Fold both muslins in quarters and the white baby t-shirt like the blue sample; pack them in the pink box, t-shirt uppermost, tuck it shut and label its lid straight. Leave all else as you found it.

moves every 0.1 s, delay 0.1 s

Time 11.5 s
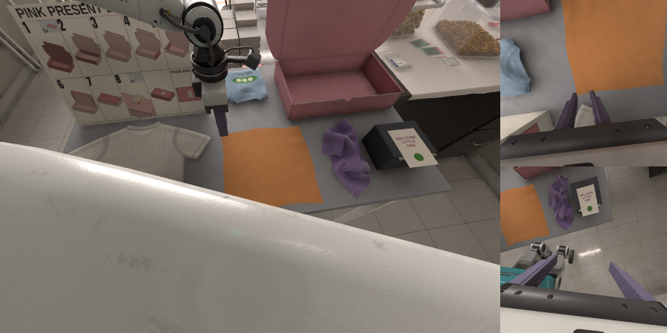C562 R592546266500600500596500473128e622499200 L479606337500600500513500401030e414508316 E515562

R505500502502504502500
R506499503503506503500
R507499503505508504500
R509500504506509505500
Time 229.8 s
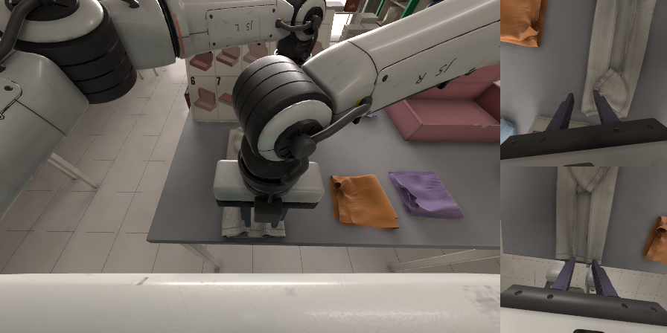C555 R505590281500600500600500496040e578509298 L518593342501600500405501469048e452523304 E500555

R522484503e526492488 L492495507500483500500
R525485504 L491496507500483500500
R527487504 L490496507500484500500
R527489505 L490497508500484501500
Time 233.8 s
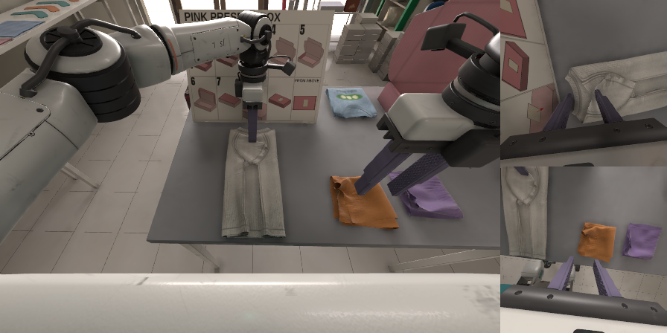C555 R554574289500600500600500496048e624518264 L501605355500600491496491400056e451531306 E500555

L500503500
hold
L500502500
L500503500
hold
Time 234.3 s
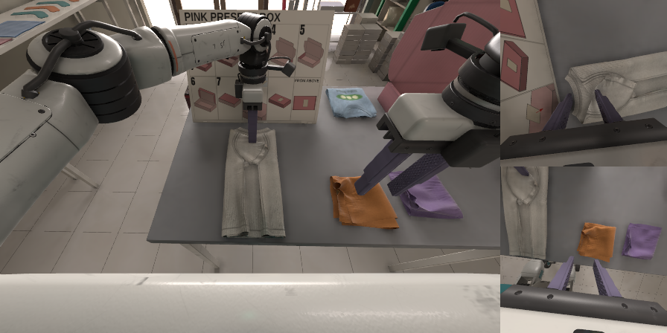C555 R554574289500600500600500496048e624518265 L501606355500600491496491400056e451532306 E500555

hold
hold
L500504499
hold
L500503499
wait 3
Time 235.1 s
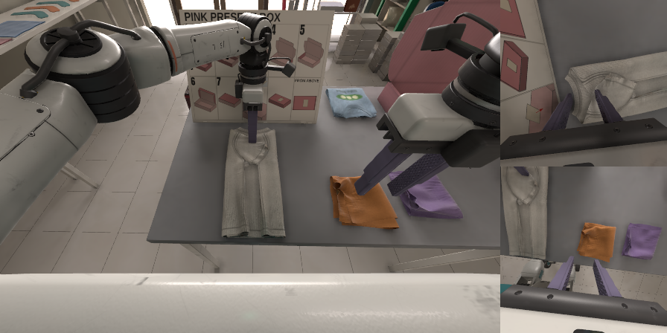C555 R554574289500600500600500496048e624518265 L501606355500600492496492400056e450532306 E500555

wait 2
L500504499499500500496
L500504498
L500504497499501500492
L500503497
L500503497499500500496
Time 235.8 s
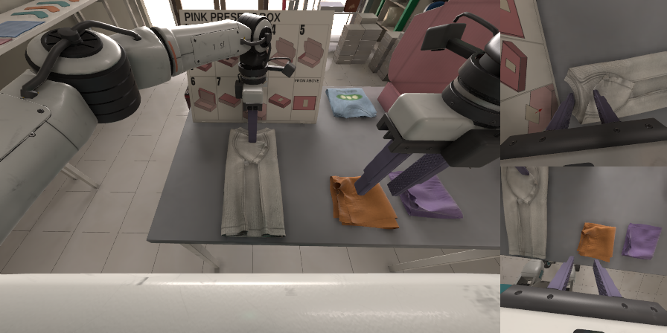C555 R554574289500600500600500496048e624518265 L501606355500600491496491400048e450532306 E500555

L500503496
L500503497499500500496
L500503496
L500503497500500500496
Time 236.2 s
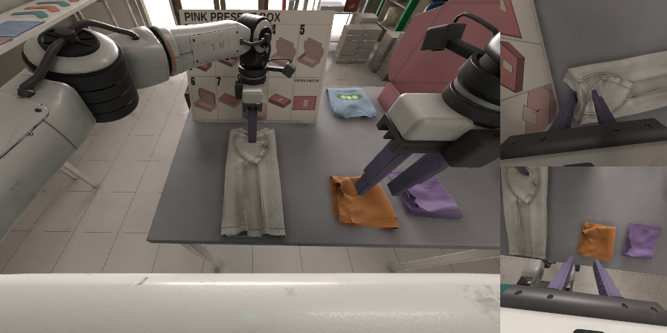C555 R554574289500600500600500496048e624518265 L501606354500600490496490401040e449531306 E500555

L500503497
L500503497500500500496
L500503497
L500503498500500500496
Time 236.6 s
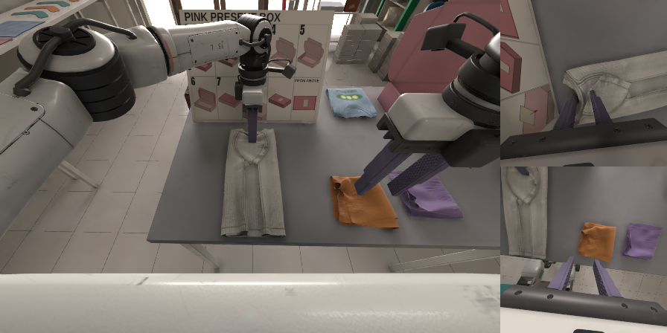C555 R554574289500600500600500496048e624518265 L501606353500600490496490401032e448531306 E500555

L500503497
L500503498500500500496
L500502497
L500503498500500500496
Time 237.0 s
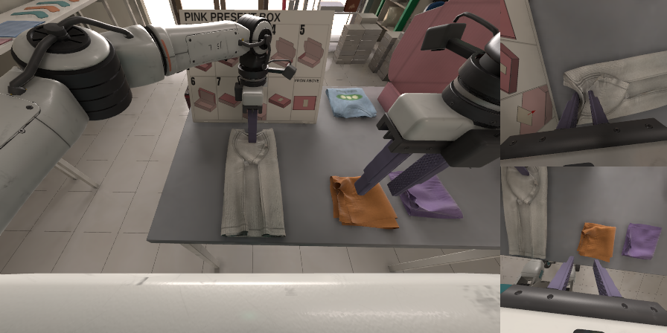C555 R554574289500600500600500496048e624518265 L501606352500599490496490401024e447531306 E500555

L500503498
L500502498500500500496
L500502497
L500503498500500500496
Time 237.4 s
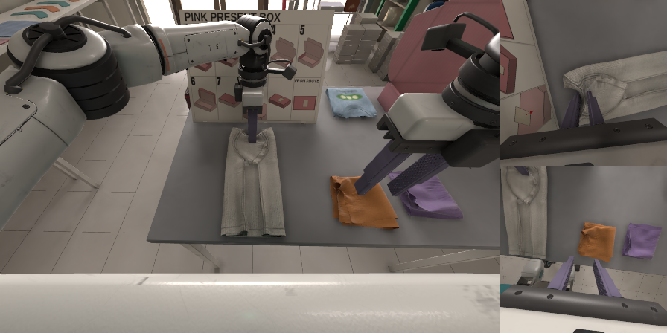C555 R554574289500600500600500496048e624518265 L500606351500599490496490401016e446530306 E500555

L500503498
L500503498
hold
L500502499500500500494
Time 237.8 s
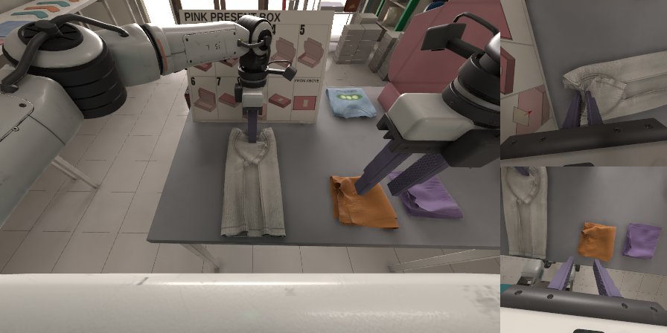C555 R554574289500600500600500496048e624518265 L501606350500599490496490401012e446530306 E500555

L500502500500500500494
hold
L500503500
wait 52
L500499500
L499497500
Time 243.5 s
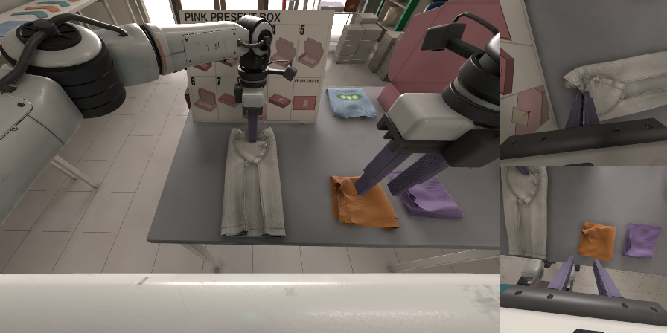C555 R554574289500600500600500496048e624518265 L501605350500599490496490401004e446530306 E500555

L499495500
L500492500501500500500
L501489499
L500486498501500500500
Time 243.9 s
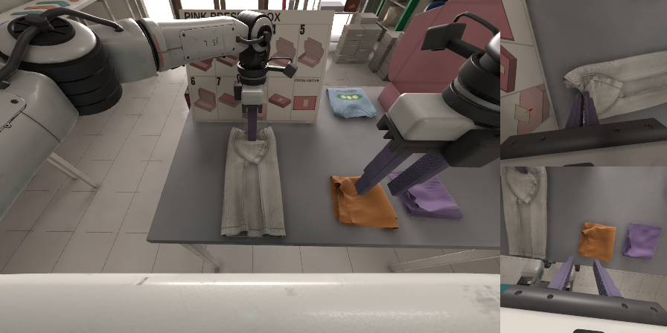C555 R554574289500600500600500496048e624518264 L500603350500600491496491401004e445528306 E500555

L500484496501500500500
L500482495501500500500
L500482493
L500482490501500500500
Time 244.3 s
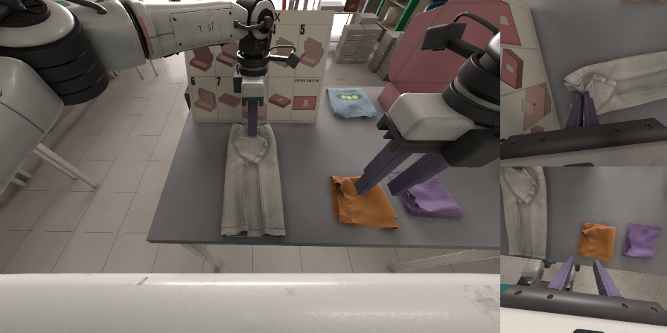C555 R554574289500600500600500496048e624518264 L500595348500600492496492400004e442523306 E500555

L500484489
L499484489501500500500
L499485488502500500500
L500486487503500500500
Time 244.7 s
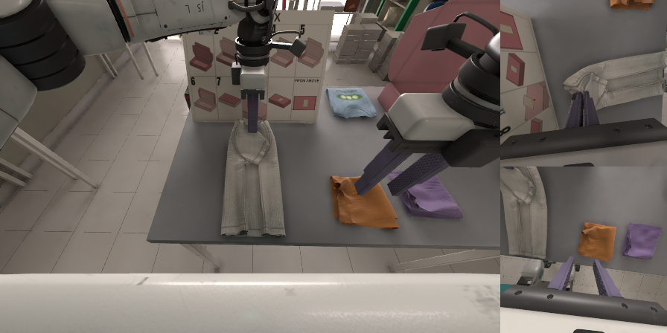C555 R554574289500600500600500496048e624518264 L500588343500600494496494400004e437518305 E500555

L500487485502500500500
L500487484502500500500
L500489484502500500500
L499490484503500500500
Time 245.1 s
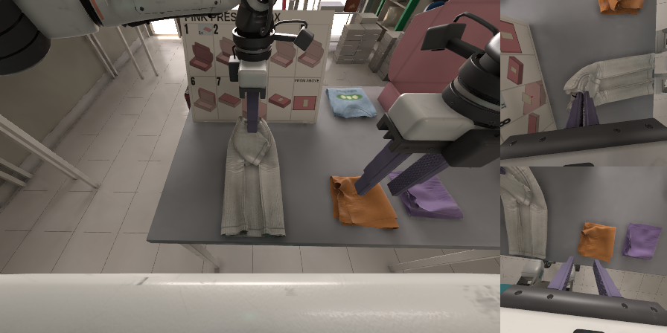C555 R554574289500600500600500496048e624518264 L500582336500600499496499400004e432513303 E500555

L499491483503500500500
L500492482504500500500
L501493482505500500500
L500494482505500500500
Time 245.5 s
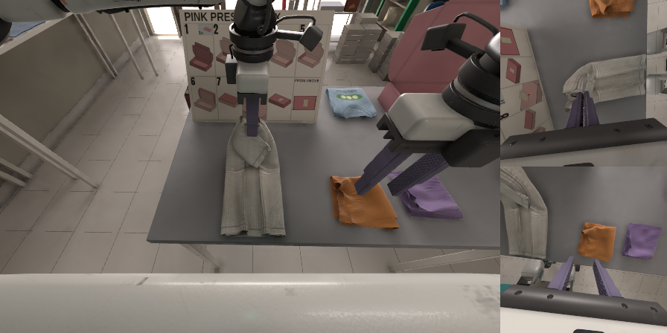C555 R554574289500600500600500496048e624518264 L500578328500600505496505400004e428508301 E500555

L499495483504500500500
L500496486504500500500
L500498489503500500500
L500499491502500500500e498492496
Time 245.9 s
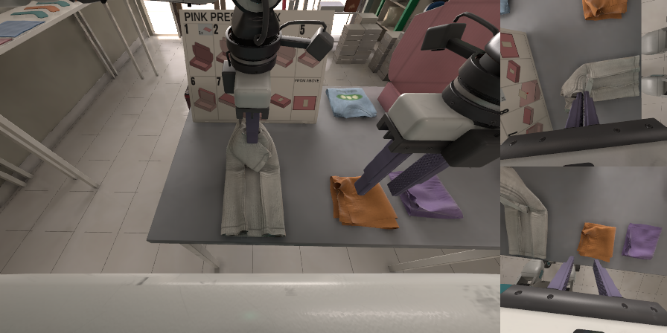C555 R554574289500600500600500496048e624518264 L500576322500599512496512401004e425505300 E500555

L500499493e499494497
L500499496
L500500498500500500500
hold
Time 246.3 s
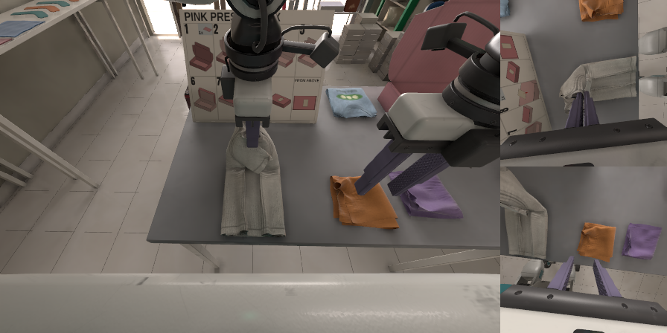C555 R554574289500600500600500496048e624518264 L500576319500599514496514401004e425503299 E500555

hold
hold
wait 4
L500500499501500500500
L500500498
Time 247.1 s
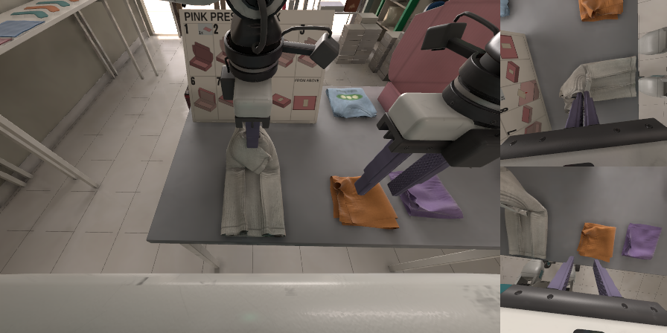C555 R554574289500600500600500496048e624518264 L500576319500599514496514401004e425503299 E500555

L500500495502500500500
L499501492503500500500
L499501490504500500500
L500502488504500500500
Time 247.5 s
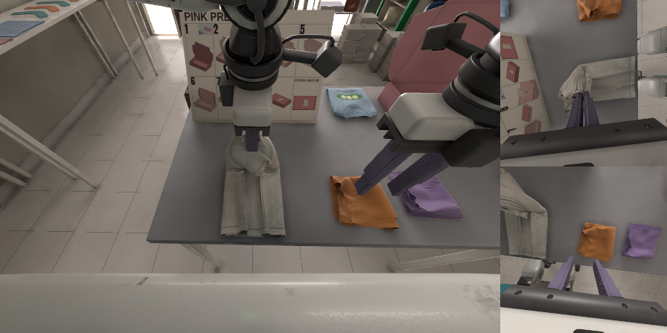C555 R554574289500600500600500496048e624518264 L499576316500598518496518402004e424502298 E500555

L500503486505501500500
L500504485506501500500
L499505484506500500500
L500506484505500500500
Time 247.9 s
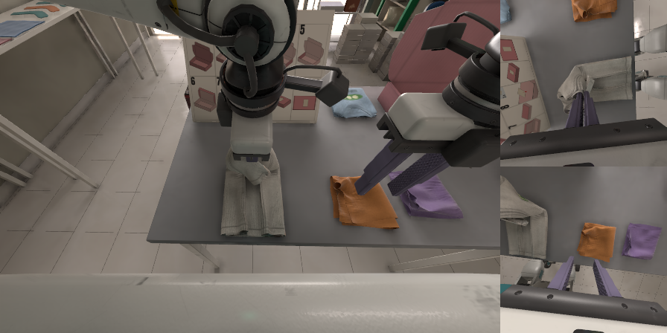C555 R554574289500600500600500496048e624518264 L499578309501596527496527404004e425499297 E500555

L500508485504500500500
L500509485504500500500
L500510486504500500500
L500510487504500499500
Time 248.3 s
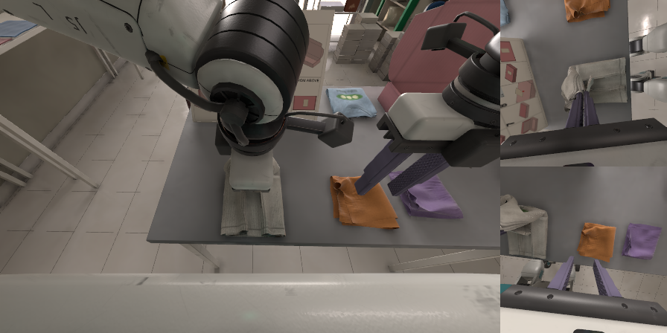C555 R554574289500600500600500496048e624518264 L499582303501594533496533406004e428497296 E500555

L500511487504500500500
L499511487504500500500
L500512488503500500500
L500513489503500500500
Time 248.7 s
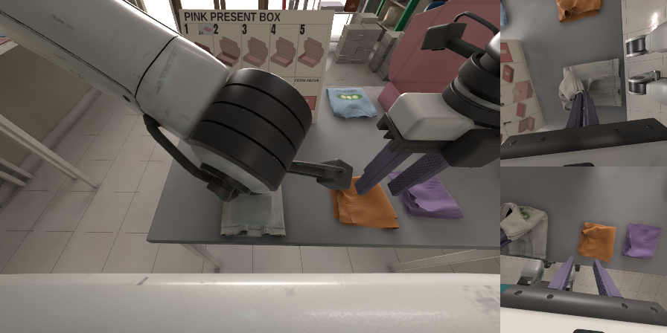C555 R554574289500600500600500496048e624518264 L499587297501592539496539408004e433497297 E500555

L500514490503500500500
L500514490503500500500
L500513492e514500500
L499511494501500500500e511501500
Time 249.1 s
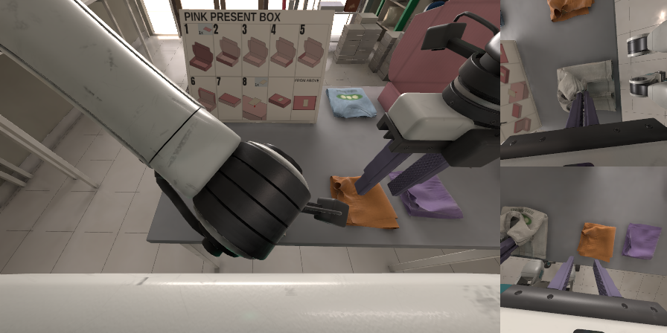C555 R554574289500600500600500496048e624518264 L499593293501590543496543410004e440498297 E500555

L500509496
L500508497501500500500
L500506498
L500503498
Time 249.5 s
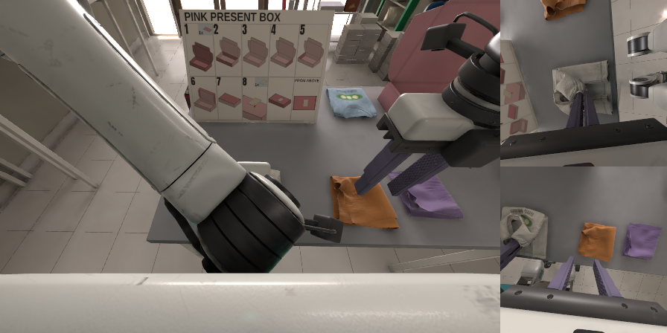C555 R554574289500600500600500496048e624518264 L499597291501590544496544410004e443499297 E500555

L500501499
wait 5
L500500500500500500510
hold
hold
hold
hold
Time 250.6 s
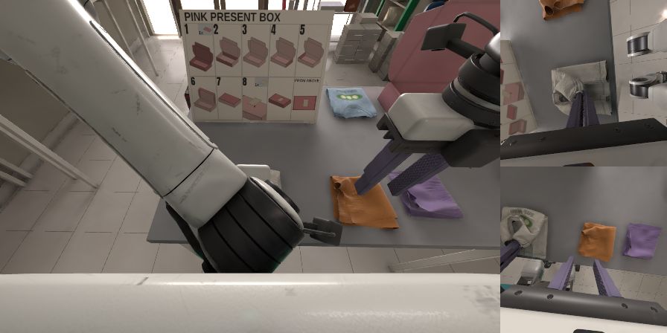C555 R554574289500600500600500496048e624518264 L499597291501590544496544410013e443499298 E500555

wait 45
L500500500500500500508
L500501499
L500501498498500500500
L500501496497500499500
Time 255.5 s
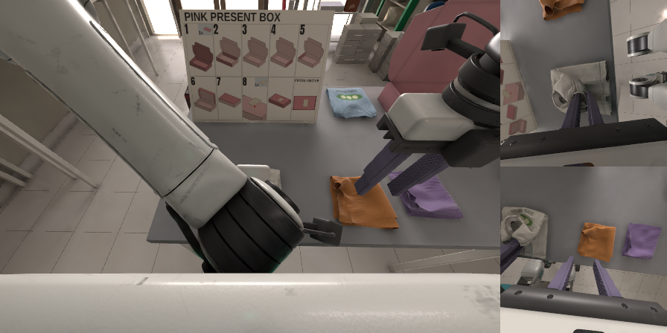C555 R554574289500600500600500496048e624518264 L499597291501590544496544410014e443499298 E500555

L501502495496500499500
L500503493495500500500
L500503493493500500500
L500504492491500500500
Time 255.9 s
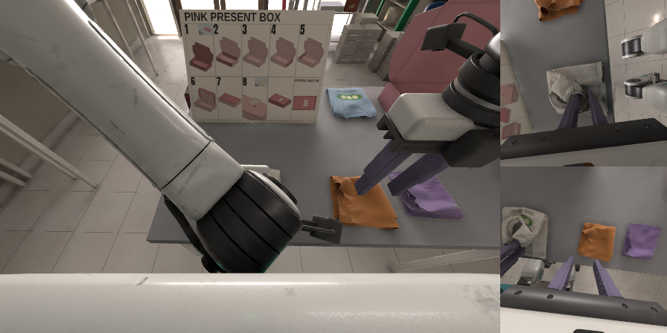C555 R554574289500600500600500496048e624518264 L499598288502593537496537407022e440501299 E500555

L500504490490500500500
L500504487489500501500
L499503485488500501500
L500501485488500500500
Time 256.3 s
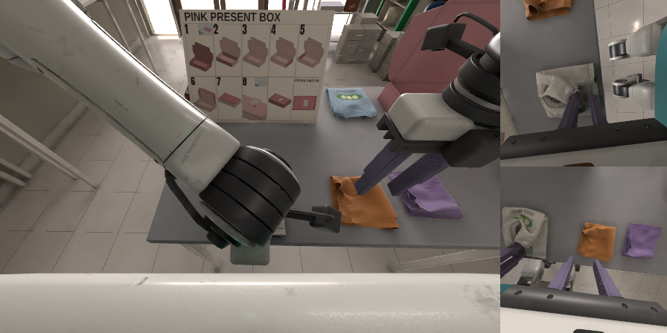C555 R554574289500600500600500496048e624518264 L499600283501598522496522403022e436505301 E500555

L500496487488500500508
L499490490489500500500
L499485494492500500500
L499484499496500501500
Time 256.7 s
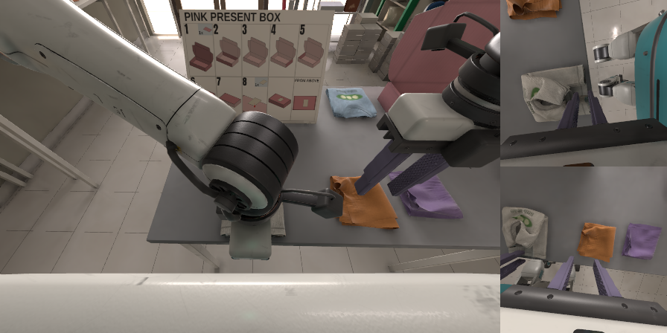C555 R554574289500600500600500496048e624518264 L498597278501600505496505400022e430508301 E500555

L500483503498500501500
L500482505
L500482506499500500500
L500483507
